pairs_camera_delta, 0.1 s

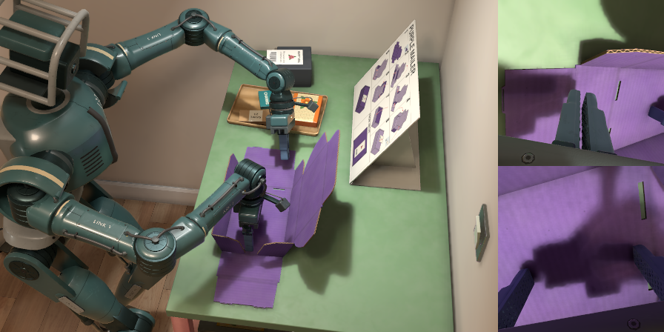R 11 163 1753, 4 69 73, -17 72 -67, 106. L 100 -31 1894, 7 96 27, -24 28 -93, 5. Base. Camera 1391, -3 -69 -72

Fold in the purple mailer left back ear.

R: position x=+0 y=+9 z=+9 rotation rx=+0.8 ry=-0.2 rz=+0.1 | L: position x=+30 y=-8 z=+6 rotation rx=-5.9 ry=+4.0 rz=-1.5 grip=-5 | base forward=+0 left=+0 turn_left=+0.0
